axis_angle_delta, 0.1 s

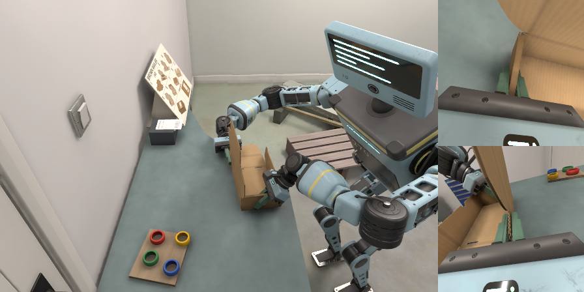R 588 -205 50, 17 98 -13, 98 -18 -3, 6. L 572 12 28, 62 -12 -78, -18 -98 0, 9. Base. Camera 906 652 864, -23 -74 -63, -95 31 -2

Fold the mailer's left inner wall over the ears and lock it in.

right position: -0.4 -0.7 0.1; rotation: -1.00 0.04 0.00 2.5; gripper: 3.7
left position: 0.2 0.0 -0.7; rotation: -0.17 -0.69 0.71 0.7; gripper: 0.7
base: 0.0 0.0 0.0
